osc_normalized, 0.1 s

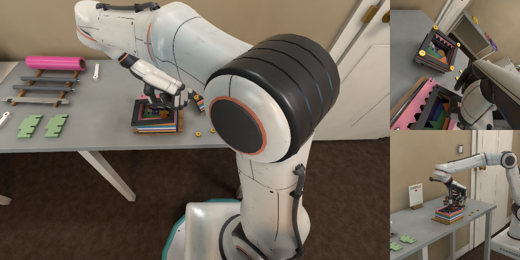R 431 235 869, -14 0 -99, 3 -100 0, 9, tips 24 45 154, 25 89 157, 9 62 104, -14 57 91, -31 56 81. Base. Head 0 54. Camera 14 158 1329, 58 0 -81, 0 -100 0

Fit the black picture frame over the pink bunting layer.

[0.009, 0.015, 0.028, 0.014, -0.007, 0.088, 0.88, 0.000, 0.000, 0.000, 0.000, 0.000, 0.000, 0.000, 0.000, 0.000, 0.002, 0.000, 0.006, 0.000, 0.000, 0.000, 0.000, 0.000, 0.000, 0.000, 0.000]
